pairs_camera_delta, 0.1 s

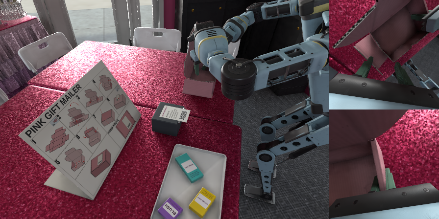R 238 -255 1281, -39 60 70, 29 -64 71, 10. L 185 -189 1006, 14 57 81, 91 -40 13, 61. Base. Camera 669, -1 -75 -66

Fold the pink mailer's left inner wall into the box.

R: position x=+0 y=+5 z=+9 rotation rx=+1.5 ry=+0.3 rz=+0.9 grip=-1 | L: position x=-6 y=+9 z=-10 rotation rx=+2.4 ry=-5.5 rz=-12.0 grip=-4 | base forward=+0 left=+0 turn_left=+0.0
